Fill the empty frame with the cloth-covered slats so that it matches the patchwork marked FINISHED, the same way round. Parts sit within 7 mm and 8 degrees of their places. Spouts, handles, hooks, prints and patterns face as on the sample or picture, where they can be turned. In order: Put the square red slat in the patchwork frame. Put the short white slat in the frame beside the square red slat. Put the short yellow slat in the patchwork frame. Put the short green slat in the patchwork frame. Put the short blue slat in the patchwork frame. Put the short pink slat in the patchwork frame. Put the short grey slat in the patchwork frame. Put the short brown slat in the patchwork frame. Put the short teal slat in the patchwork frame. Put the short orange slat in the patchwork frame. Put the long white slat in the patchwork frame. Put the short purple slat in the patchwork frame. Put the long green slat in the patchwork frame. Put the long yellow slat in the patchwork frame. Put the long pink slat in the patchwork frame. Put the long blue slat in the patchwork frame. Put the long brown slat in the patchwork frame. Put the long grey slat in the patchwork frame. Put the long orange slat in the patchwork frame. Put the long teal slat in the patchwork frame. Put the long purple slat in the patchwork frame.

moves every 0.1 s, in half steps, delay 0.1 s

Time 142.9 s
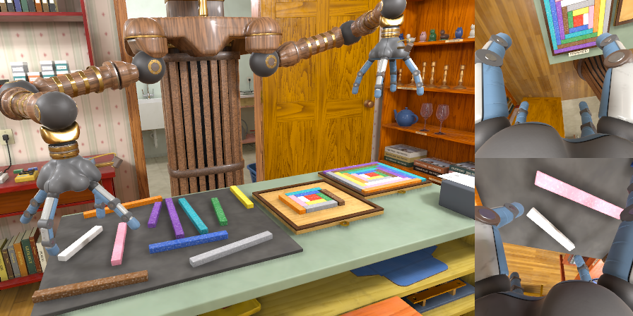C515 R399587432500600500480500402154t500413679i646500657m500587679r354500658e330515511 L630526559500600500441500420195t500610679i610500679m500390679r390500679e628469663

hold
hold
R498508501
R498516501
R499520503
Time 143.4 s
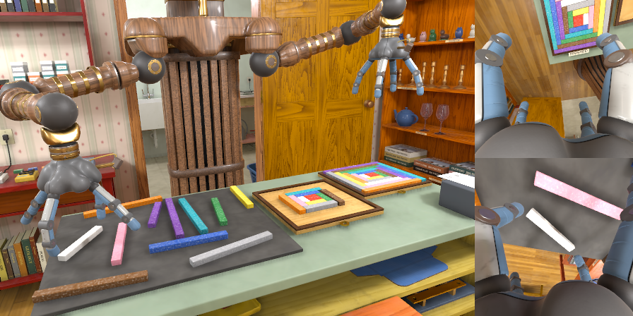C515 R399588432500600500480500402154t500413679i646500657m500587679r354500658e330515511 L630526559500600500441500420195t500610679i610500679m500390679r390500679e628469663

R498520501
R498518501500502500500
R499512503
R499506503
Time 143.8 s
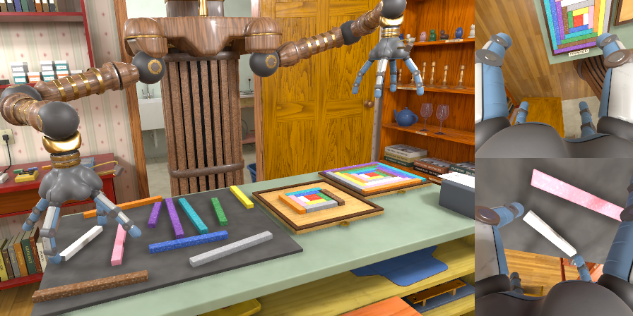C515 R399593432500600500480500402154t500413679i646500657m500587679r354500658e331518511 L630526559500600500441500420195t500610679i610500679m500390679r390500679e628469663

R498504501
hold
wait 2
Rt500505500m500495500
Rm500490500
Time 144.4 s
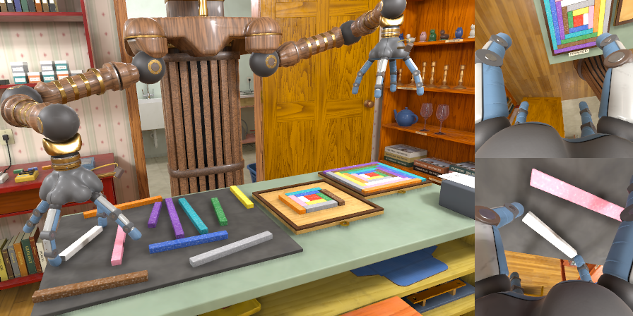C515 R399594432500600500480500402154t500413679i646500657m500587679r354500658e331519511 L630526559500600500441500420195t500610679i610500679m500390679r390500679e628469663

Rm500495500
Rm500495500
Rt500501500
Rt500502500m500497500
Rt500501500i500500501
Rt500503500i496500504m500493500r505500504
Ri493500506r507500506
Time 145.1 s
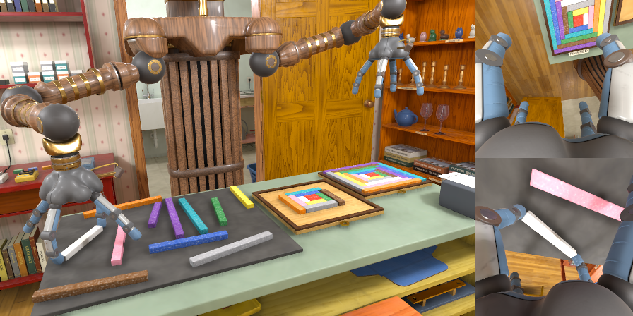C515 R399594432500600500480500402142t500418679i646500657m500579679r354500658e331519511 L630526559500600500441500420195t500610679i610500679m500390679r390500679e628469663

R499498503t500505500i492500506m500493500r508500506
R499494503t500506500i492500506m500493500r508500506e503488493
R498486501i492500506r508500506e501486494
R500478500i492500505r508500505
